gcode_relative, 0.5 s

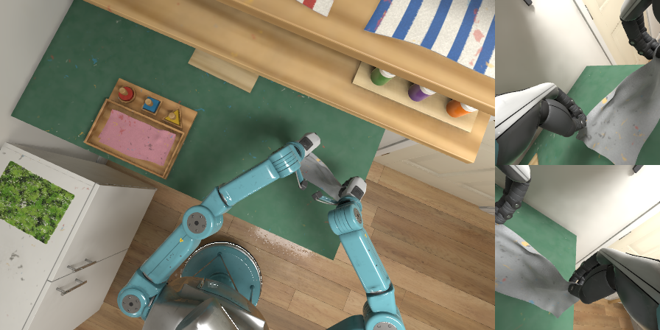R 669 -211 989, 1 0 -100, 92 -39 1, 0, tips 16 41 122, 22 55 125, 4 55 124. L 738 -41 990, 4 -2 -100, -92 38 -4, 0, tips 15 -43 123, 21 -51 125, 4 -52 126. Base. Camera 514 69 1932, 10 4 -99, 41 -91 0

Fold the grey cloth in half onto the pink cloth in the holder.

T1 G91 G1 X-21.4 Y53.3 Z48.2 A0.4 B0.5 C0.5 S0.0
T2 G91 G1 X-20.1 Y52.1 Z47.8 A0.8 B1.9 C0.3 S0.0
M100 (base) 0.0 -0.3 0.0
